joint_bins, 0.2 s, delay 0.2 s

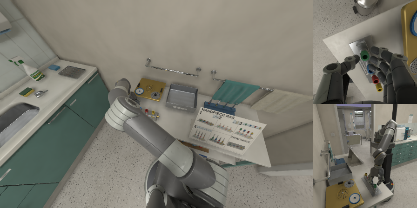R joints -80 64 -39 74 20 63 42, 445 556 105, 9 -3 -100, 92 -38 10, 29, tips 0 -27 176, 30 23 178, 0 26 178, -30 24 178. Torso joints 845. Base. Camera 8 181 903, 54 19 -82, 33 -95 0

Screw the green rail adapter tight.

147 118 156 134 112 113 52 48 128 128 128 128 128 128 128 128 128 128 128 128 128 128 128 128
